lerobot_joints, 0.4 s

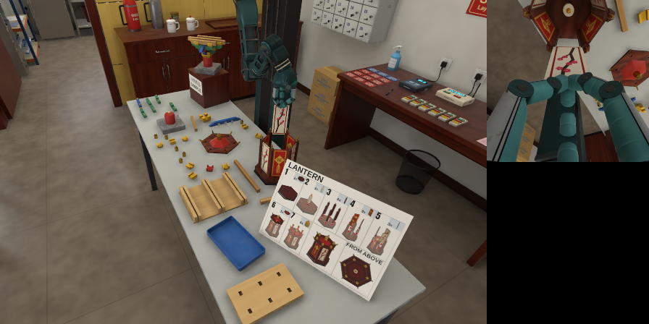R joints -79 19 120 28 -107 154, 103 386 324, -2 -4 -100, 52 -85 2, 0, tips 0 -6 150, 5 3 151, -10 6 152. Torso joints 842. Base. Camera 779 1276 896, -38 -68 -62, -88 47 2
{"j1.pos": -78.9, "j2.pos": 18.6, "j3.pos": 119.9, "j4.pos": 28.0, "j5.pos": -107.1, "j6.pos": 154.1, "grip.pos": 0, "thumb_x.pos": 0.0, "thumb_y.pos": -6.4, "thumb_z.pos": 150.4, "index_x.pos": 5.2, "index_y.pos": 3.0, "index_z.pos": 150.9, "middle_x.pos": -10.1, "middle_y.pos": 5.8, "middle_z.pos": 152.4, "t1.pos": 841.6, "forward.pos": 0.0, "left.pos": 0.0, "turn_left.pos": 0.0}

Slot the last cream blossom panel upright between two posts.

{"j1.pos": -79.1, "j2.pos": 17.5, "j3.pos": 119.0, "j4.pos": 27.2, "j5.pos": -105.4, "j6.pos": 153.2, "grip.pos": 11, "thumb_x.pos": 0.0, "thumb_y.pos": 10.6, "thumb_z.pos": 139.6, "index_x.pos": -17.8, "index_y.pos": -10.4, "index_z.pos": 132.1, "middle_x.pos": 16.2, "middle_y.pos": -9.8, "middle_z.pos": 132.8, "t1.pos": 841.6, "forward.pos": 0.0, "left.pos": 0.0, "turn_left.pos": 0.0}
